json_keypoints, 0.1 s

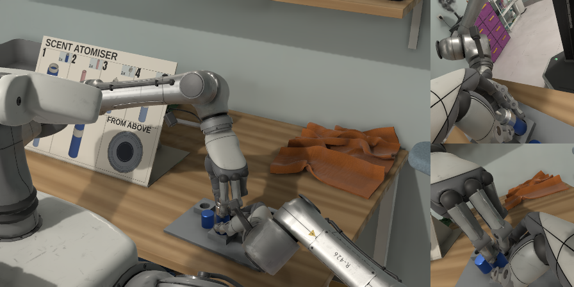R 568 -1 45, 13 85 -51, 99 -15 0, 11, tips 15 31 134, 17 68 135, 7 48 67, -11 46 60. L 568 4 86, 1 1 -100, 59 81 1, 25, tips 15 -29 134, 26 -71 136, 7 -71 135, -11 -44 68. Camera -373 -554 816, 75 46 -47, 52 -86 -1
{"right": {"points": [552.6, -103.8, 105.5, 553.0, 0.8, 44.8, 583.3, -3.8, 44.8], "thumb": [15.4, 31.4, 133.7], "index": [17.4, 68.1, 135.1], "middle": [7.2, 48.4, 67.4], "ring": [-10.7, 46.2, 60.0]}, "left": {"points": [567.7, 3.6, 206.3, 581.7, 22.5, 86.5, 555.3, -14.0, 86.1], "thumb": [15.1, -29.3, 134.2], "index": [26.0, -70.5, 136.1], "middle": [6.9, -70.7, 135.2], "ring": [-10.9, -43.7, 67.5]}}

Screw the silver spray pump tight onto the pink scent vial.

{"right": {"points": [552.4, -103.2, 105.8, 558.1, 0.7, 45.1, 577.8, -2.3, 45.1], "thumb": [17.4, 67.5, 118.7], "index": [23.1, 35.0, 119.1], "middle": [7.1, 48.2, 68.2], "ring": [-10.7, 45.4, 60.6]}, "left": {"points": [568.1, 4.9, 206.5, 573.5, 29.8, 86.7, 563.4, -18.1, 86.3], "thumb": [15.1, -26.3, 134.2], "index": [26.0, -73.5, 136.1], "middle": [6.9, -73.7, 135.2], "ring": [-10.9, -43.7, 67.3]}}
